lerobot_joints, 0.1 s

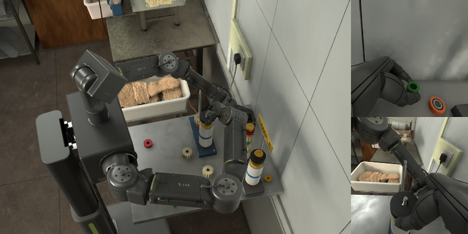R joints 88 32 -93 98 117 -47 5, 452 43 231, -46 26 -85, 50 87 0, 34, tips 12 8 104, 13 72 105, 5 38 53, -8 36 47, -18 35 43. L joints 76 21 -127 54 57 18 107, 661 52 37, 0 -81 -58, -100 0 0, 11, tips 13 -23 105, 13 -55 106, 5 -37 62, -8 -34 56, -18 -33 50. Torso joints 802. Base. Camera 91 -784 1476, 16 57 -81, 95 -32 -4
{"right_j1.pos": 88.4, "right_j2.pos": 31.9, "right_j3.pos": -92.5, "right_j4.pos": 98.0, "right_j5.pos": 117.1, "right_j6.pos": -47.1, "right_j7.pos": 4.5, "right_grip.pos": 42, "right_thumb_x.pos": 12.4, "right_thumb_y.pos": 8.3, "right_thumb_z.pos": 104.3, "right_index_x.pos": 13.1, "right_index_y.pos": 71.8, "right_index_z.pos": 105.5, "right_middle_x.pos": 5.5, "right_middle_y.pos": 38.4, "right_middle_z.pos": 52.6, "right_ring_x.pos": -8.2, "right_ring_y.pos": 35.8, "right_ring_z.pos": 47.2, "right_little_x.pos": -18.1, "right_little_y.pos": 34.7, "right_little_z.pos": 43.0, "left_j1.pos": 76.4, "left_j2.pos": 20.5, "left_j3.pos": -126.7, "left_j4.pos": 53.7, "left_j5.pos": 57.0, "left_j6.pos": 18.2, "left_j7.pos": 106.6, "left_grip.pos": 13, "left_thumb_x.pos": 12.8, "left_thumb_y.pos": -22.6, "left_thumb_z.pos": 105.0, "left_index_x.pos": 12.6, "left_index_y.pos": -55.1, "left_index_z.pos": 106.2, "left_middle_x.pos": 5.5, "left_middle_y.pos": -36.8, "left_middle_z.pos": 62.0, "left_ring_x.pos": -8.2, "left_ring_y.pos": -33.8, "left_ring_z.pos": 55.6, "left_little_x.pos": -17.6, "left_little_y.pos": -33.3, "left_little_z.pos": 49.9, "t1.pos": 801.9, "forward.pos": 0.0, "left.pos": 0.0, "turn_left.pos": 0.0}

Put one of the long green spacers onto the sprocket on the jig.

{"right_j1.pos": 87.3, "right_j2.pos": 32.2, "right_j3.pos": -90.4, "right_j4.pos": 93.0, "right_j5.pos": 119.2, "right_j6.pos": -52.2, "right_j7.pos": -3.5, "right_grip.pos": 50, "right_thumb_x.pos": 12.4, "right_thumb_y.pos": 2.3, "right_thumb_z.pos": 104.3, "right_index_x.pos": 13.1, "right_index_y.pos": 76.8, "right_index_z.pos": 105.5, "right_middle_x.pos": 5.5, "right_middle_y.pos": 37.3, "right_middle_z.pos": 53.6, "right_ring_x.pos": -8.2, "right_ring_y.pos": 34.8, "right_ring_z.pos": 48.2, "right_little_x.pos": -18.1, "right_little_y.pos": 34.7, "right_little_z.pos": 44.0, "left_j1.pos": 77.5, "left_j2.pos": 21.9, "left_j3.pos": -125.9, "left_j4.pos": 56.4, "left_j5.pos": 57.3, "left_j6.pos": 16.7, "left_j7.pos": 105.7, "left_grip.pos": 0, "left_thumb_x.pos": 12.8, "left_thumb_y.pos": -28.6, "left_thumb_z.pos": 103.0, "left_index_x.pos": 13.6, "left_index_y.pos": -46.1, "left_index_z.pos": 103.2, "left_middle_x.pos": 5.4, "left_middle_y.pos": -36.6, "left_middle_z.pos": 61.6, "left_ring_x.pos": -8.3, "left_ring_y.pos": -33.8, "left_ring_z.pos": 54.8, "left_little_x.pos": -17.7, "left_little_y.pos": -33.3, "left_little_z.pos": 48.9, "t1.pos": 801.9, "forward.pos": 0.0, "left.pos": 0.0, "turn_left.pos": 0.0}
